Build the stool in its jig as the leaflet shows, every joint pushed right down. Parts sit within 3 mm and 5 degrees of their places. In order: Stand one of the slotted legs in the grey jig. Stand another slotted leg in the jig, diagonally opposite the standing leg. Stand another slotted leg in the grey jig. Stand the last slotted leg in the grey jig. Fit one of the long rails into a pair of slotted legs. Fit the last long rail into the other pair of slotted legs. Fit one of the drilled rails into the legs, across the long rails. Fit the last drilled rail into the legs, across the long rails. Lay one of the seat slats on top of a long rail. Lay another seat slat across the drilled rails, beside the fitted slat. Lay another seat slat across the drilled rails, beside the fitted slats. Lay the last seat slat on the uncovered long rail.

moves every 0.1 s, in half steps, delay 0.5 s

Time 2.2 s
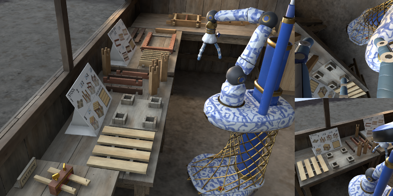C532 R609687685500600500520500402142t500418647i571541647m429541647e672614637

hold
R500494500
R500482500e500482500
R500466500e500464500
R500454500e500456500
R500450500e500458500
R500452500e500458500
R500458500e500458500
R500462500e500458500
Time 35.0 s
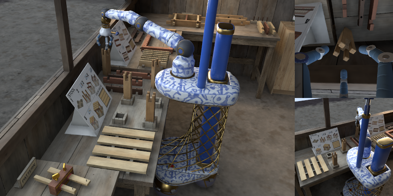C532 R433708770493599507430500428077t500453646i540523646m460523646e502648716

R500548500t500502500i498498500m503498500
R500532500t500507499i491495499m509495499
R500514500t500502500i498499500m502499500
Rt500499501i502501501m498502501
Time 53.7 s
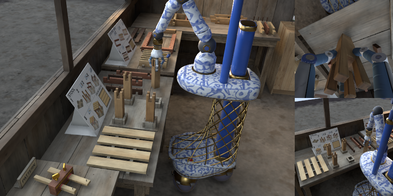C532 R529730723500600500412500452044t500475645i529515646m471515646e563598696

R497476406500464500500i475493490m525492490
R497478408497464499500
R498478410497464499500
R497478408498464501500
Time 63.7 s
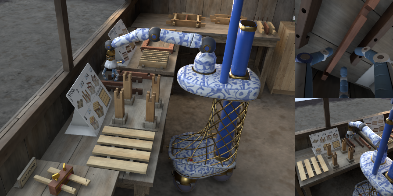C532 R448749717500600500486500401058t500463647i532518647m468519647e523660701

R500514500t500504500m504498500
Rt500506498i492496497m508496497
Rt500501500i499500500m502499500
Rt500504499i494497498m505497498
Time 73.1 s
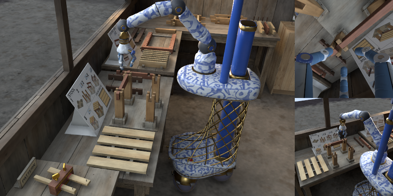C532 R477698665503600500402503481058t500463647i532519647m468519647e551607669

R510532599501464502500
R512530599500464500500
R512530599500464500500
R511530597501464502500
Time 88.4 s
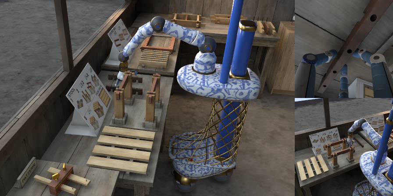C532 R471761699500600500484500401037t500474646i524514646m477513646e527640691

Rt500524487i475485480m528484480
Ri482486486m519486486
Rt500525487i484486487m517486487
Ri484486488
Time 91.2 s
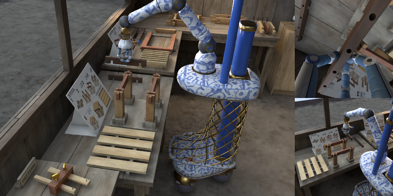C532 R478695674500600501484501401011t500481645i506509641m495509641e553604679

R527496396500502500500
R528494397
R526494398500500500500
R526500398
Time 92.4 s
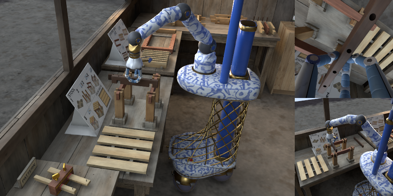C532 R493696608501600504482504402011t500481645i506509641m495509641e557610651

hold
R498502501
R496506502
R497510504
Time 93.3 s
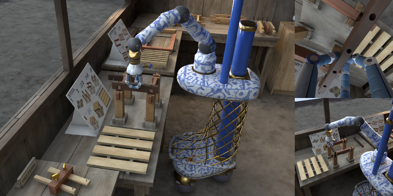C532 R493703606501600503482503402011t500481645i506509641m495509641e555613648

R500518500
R500518500
R501522502
R501524502
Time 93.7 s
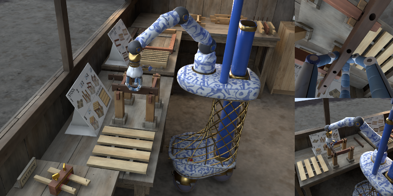C532 R493707606501600503482503402011t500481645i506509641m495509641e554614648

R500524500
R500520500
R500510500
hold
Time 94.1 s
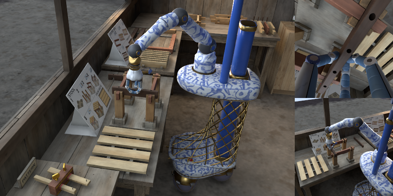C532 R493711606501600503482503402011t500481645i506509641m495509641e553615647

hold
Rt500512495i492492494m509492494
R500502500t500501500i499500500m501500500
Rt500499500i501500500m499500500
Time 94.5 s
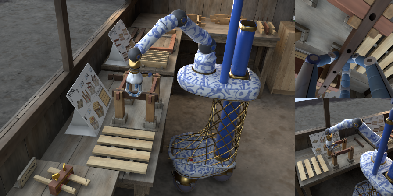C532 R493716606500600503482503402011t500481645i506509641m495509641e552617646

Rt500499500i501501500m499501500
R500500500t500498500i501500500m498500500
Rt500498500i502501500m498501500
Rt500491499i512504502m488505502
Rt500489500i517506504m483506504
Rt500492501i516505504m483505504
R501488502t500497501i511503503m489503503
R501468502t500501500i505501501m495501501e513488498
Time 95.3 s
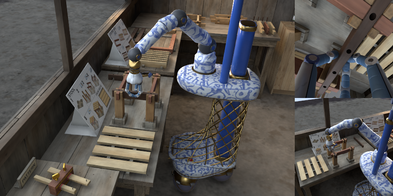C532 R493716606501600503482504402016t500477646i508510642m493510642e552617646

R500446504t500496500i507503501m493503501
R500426509m494502500
R494424529
R490436552i502501500
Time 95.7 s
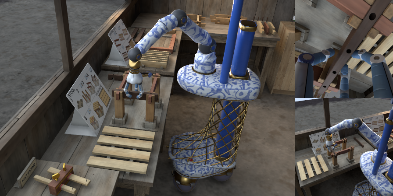C532 R493716606501600503482503402044t500467647i524515646m476516646e552617646

R486456571
R484474590
R482490600
R481502603
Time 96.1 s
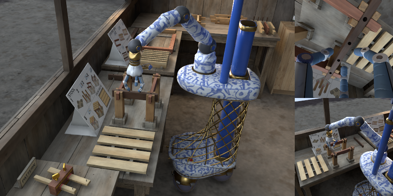C532 R493702608500600503482503402055t500464647i531518647m469518647e555613648

R481510603500498500500
R481516603
R484518604
R483518602
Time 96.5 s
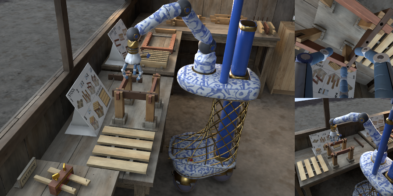C532 R490694625500600503482503402058t500463647i532518647m468518646e558606657

R481518603500500500500
R481518603
R481518603
R483520602500500500500
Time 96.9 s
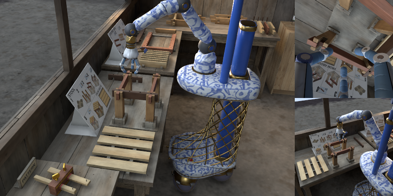C532 R486697648500600502483502402058t500463647i532518647m468518646e558603667

R483520602e482512531
R481518603
R482518600
R482520600
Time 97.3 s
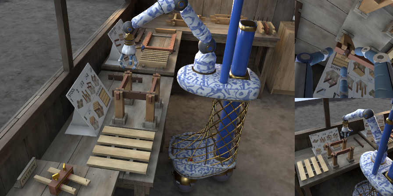C532 R483701671500600502483502401058t500463647i532518647m468518646e555603676

R483520602
R482522600498500501500
R483528597
R485536596
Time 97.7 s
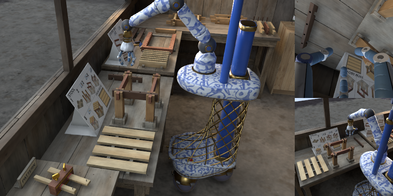C532 R479705694501600501483501401058t500463647i532518647m468518646e551606684

R486548589
R487560582501498502500
R487572569
R490584554
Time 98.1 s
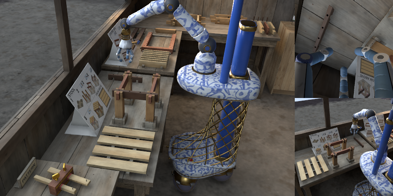C532 R475710716501600500483500401058t500463647i532518647m468518646e545612694

R493592537
R495594522
R498580510e478548506
R499558503
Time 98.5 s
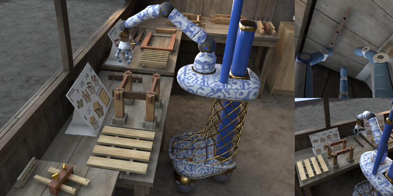C532 R472722735501600500484500401058t500463647i532518647m468518646e539622706

R500534500
R500512500
hold
hold
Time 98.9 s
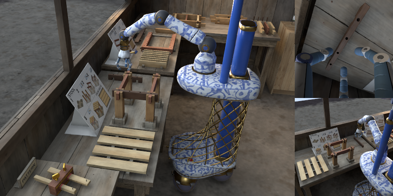C532 R471742743501600500484500401058t500463647i532518647m468518646e533636713

R500502500t500501500i499499500
R502514499t500505500i495497500m504498500
R502526499
R500538500t500505500i495497500m504498500
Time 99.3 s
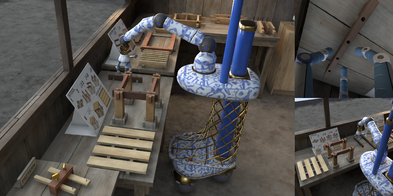C532 R471749743500600500484500401058t500463647i532518647m468518646e531642713

R500548500t500505500i495497500m504498500
R502542499t500505500i495497500m504498500
R502530499t500504500m504498500
R500514500t500501500i499500500m501499500
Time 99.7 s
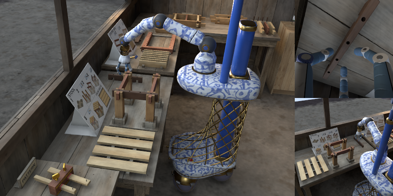C532 R471751743500600500484500401053t500466647i529517647m470517646e531642713

Rt500505498i494496497m505497498
Rt500501500i499500500m501499500
Rt500503499i495497499m504498499
Rt500510497i488493495m513493495
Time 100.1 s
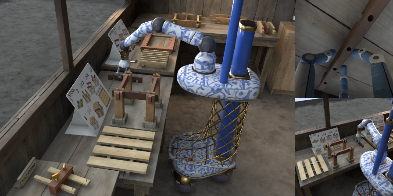C532 R471760743500600500484500401041t500472647i524514647m474515646e529648714

Rt500503501i498499501m502499501
Ri499499502m504498502
Rt500496501i500499502m494503503
Ri497497501
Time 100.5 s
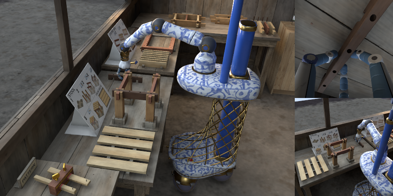C532 R471761743500600500484500401034t500475646i520512646m477513646e529650714

Rt500506498i494496497m506496497
Rt500517494i484490490m520488490
Rt500525488i475485481m529482481
Rt500525486i476483480m525484482
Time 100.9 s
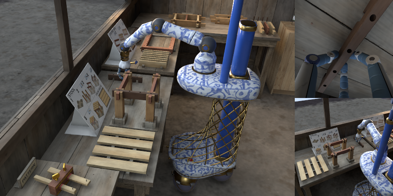C532 R471761743500600500484500401026t500478647i516510647m483511646e529650714

Rt500526486i481484484
Rm518485485
hold
hold
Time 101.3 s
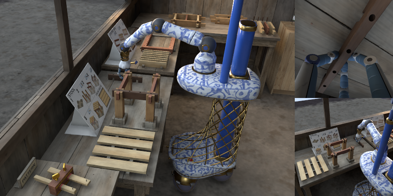C532 R471761743500600500484500401014t500479646i508508643m490508643e529650714

R500478500
R502456499
R507430492
R513410480
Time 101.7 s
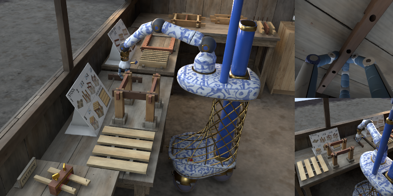C532 R471761743500600500484500401011t500480646i505508642m494508642e529650714

R525404464
R534410450
R541422438502500499500
R546432431
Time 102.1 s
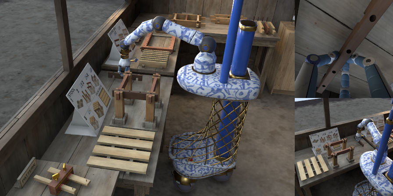C532 R471755743500600500484500401011t500480646i505508642m494508642e530646714

R552440424e544428445
R552446419
R549448414501500497500
R545448414
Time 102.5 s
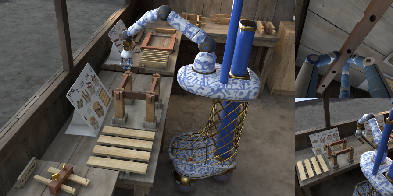C532 R477735734499600501484501401011t500480646i505508642m494508642e536627708

R539448412
R536450409501500497500
R532450405
R526450403
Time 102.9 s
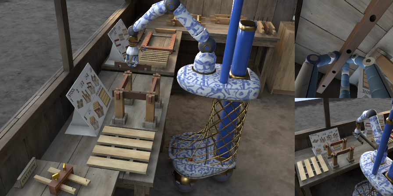C532 R488722717499600502484502401011t500480646i505508642m494508642e547610697

R523450405
R517450403502500499500
R516454401
R516462405
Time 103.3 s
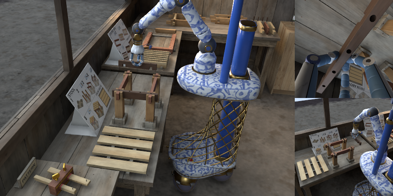C532 R496711697500600503484503401011t500480646i505508642m494508642e558600687

R513482422
R510506442
R503522470
R500526491
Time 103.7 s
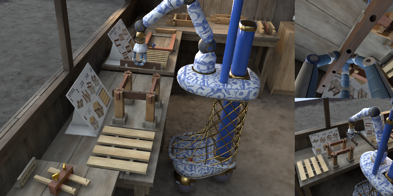C532 R501700676500600505484505401011t500480646i505508642m494508642e568595679

R500516500500500500500
hold
hold
hold
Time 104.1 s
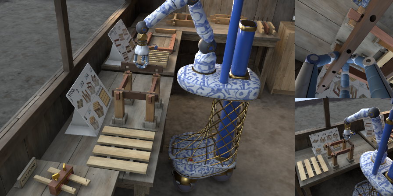C532 R503698660500600505484505401011t500480646i505508642m494508642e570594674

R503504501
R503508501500498500500
R503510501
R500512500
R500516500
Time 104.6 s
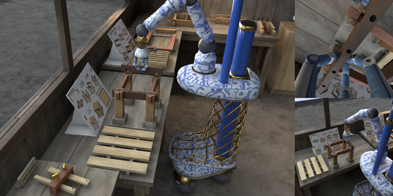C532 R503701660501600505484505401011t500480646i505508642m494508642e568595673

R500520500
R500522500
R501522502
R500518500
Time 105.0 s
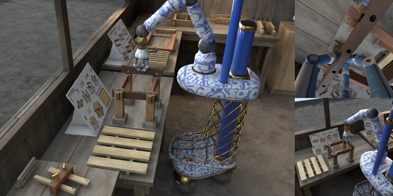C532 R504703660501600505485505401011t500480646i505508642m494508642e568595673

R500516500
R500522500
R500526500
R501524502
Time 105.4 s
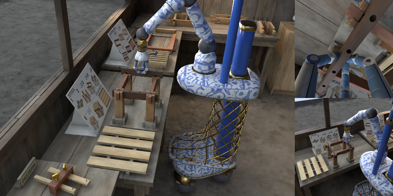C532 R503708660501600505485505401011t500480646i505508642m494508642e566596673

R501518502
R503510501
hold
hold
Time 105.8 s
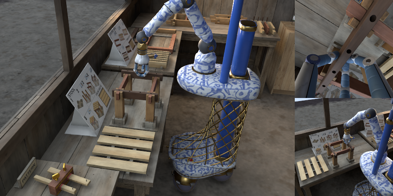C532 R503712660501600505485505401011t500480646i505508642m494508642e563598672

R500504500t500519491i486488489m514488490
Rt500507498i495495497m505496497
R500502500t500499500i501500500m499500500
Rt500499500i501501500m499501500
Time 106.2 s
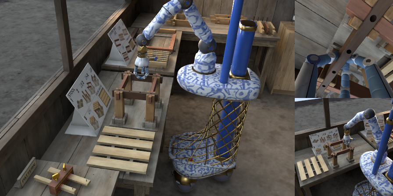C532 R503716660500600505485505401011t500480646i505509642m494508642e561599671

Rt500498500i501501500m499501500
Ri502501500m498501500
Rt500495500i507503501m493503501
R500498500t500489500i517506503m485506503
Ri518506503m484505503
Rt500494500i514504502m487504503
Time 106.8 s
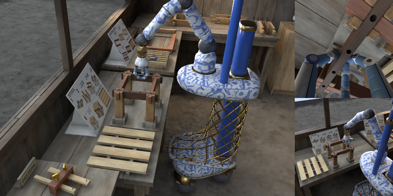C532 R503716660501600505485505401015t500478646i506510643m492510642e561599671

Rt500499500i508502501m492502502
R501498502
R503484501
R502468499t500498500i503501500m497501500
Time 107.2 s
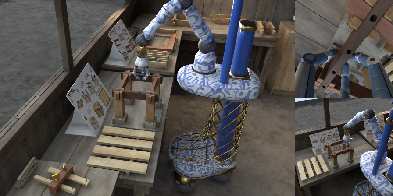C532 R503716660501600505485505401033t500470647i517514645m483514644e561599671

R500448500t500492500i508504500m492504500
R498432501t500487500i512506500m488507500
R500438500t500484500i515508500m485508500
R502456499t500483500i516509500m484509500
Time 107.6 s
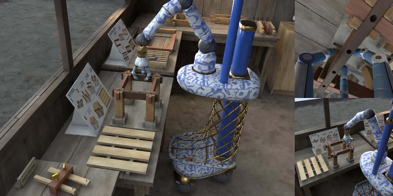C532 R503716660501600505485505401048t500467647i527516646m473516647e561599671

R499478498
R498492501
hold
hold
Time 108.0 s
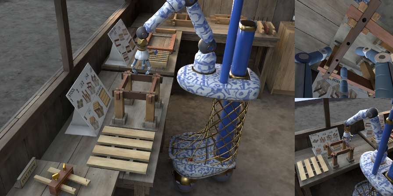C532 R503703660500600505485505401068t500457647i536521646m464521647e567596673

hold
hold
B500501500
B499504500
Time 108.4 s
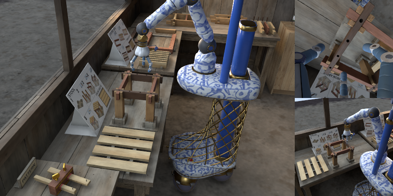C532 R503699660501600505485505401097t500443647i549528646m451528647e570594674

B498508500
B498512500
B497517500
B496521500
R501500497 B495525500
B494529500
B494532500
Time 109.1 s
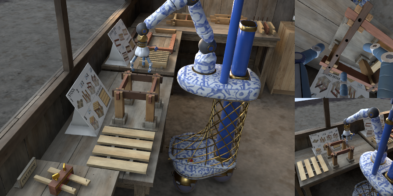C532 R504699658501600505485505401098t500443647i549528646m451528647e570594672

B493535500
B493538500
B492540500
B492542500
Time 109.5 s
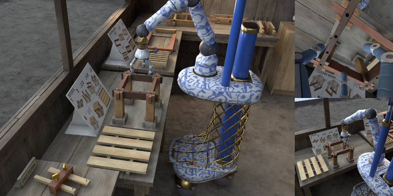C532 R504699649501600505485505401098t500443647i549528646m451528647e570594663

B491544500
B491545500
B491546500
B491546500
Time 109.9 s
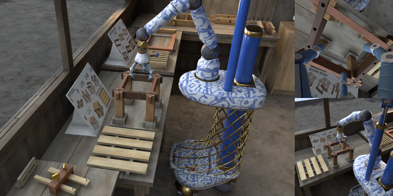C532 R504699633501600505485505401098t500443647i549528646m451528647e570594647

R500500500 B491546500
B492545501
B492544500
B492543500
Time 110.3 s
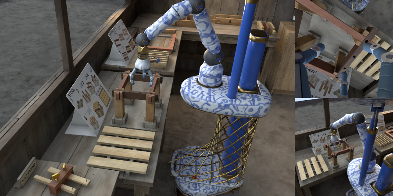C532 R505699613501600505485505401098t500443647i549528646m451528647e571594628

B492541500
B492538500
B493536500
B494533500
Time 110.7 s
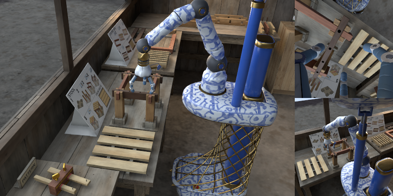C532 R506699592501600505485505401098t500443647i549528646m451528647e572594607

B494530500
B495526500
B496522500
B496518500
